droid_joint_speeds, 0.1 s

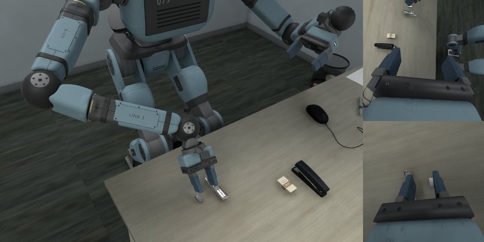R joints 65 43 -90 97 23 -59 -101, 688 -251 66, 70 -4 -71, -6 -100 0, 40. L joints 42 36 -26 105 95 -87 132, 577 199 294, 1 -79 -61, -99 6 -9, 94. Torso joints 266. Camera 1046 -587 751, -61 42 -67, 54 84 3

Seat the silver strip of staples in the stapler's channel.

[-0.25, 0.13, 0.03, 0.09, -0.81, 0.14, 0.45, 0.57, 0.00, 0.00, 0.00, 0.00, 0.00, 0.00, 0.00, 0.00, 0.000]
